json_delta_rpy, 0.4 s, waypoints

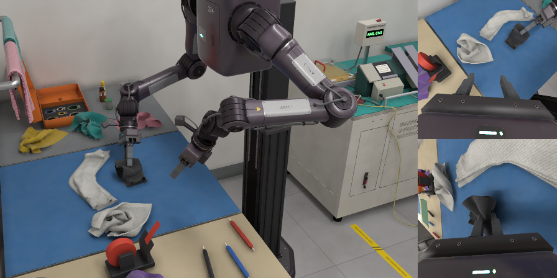R 420 -83 816, 24 60 -76, 10 -80 -59, 15. L 343 250 976, 40 -40 -82, -71 -71 0, 59. Base. Camera 734 1334 1744, -36 -79 -50, -91 41 -1

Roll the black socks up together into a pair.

{"right": {"position": {"x": -1.5, "y": 7.8, "z": 14.5}, "rotation": {"roll": -13.5, "pitch": -1.6, "yaw": 0.2}, "grip": 0.10}, "left": {"position": {"x": -0.2, "y": 0.4, "z": -0.1}}}
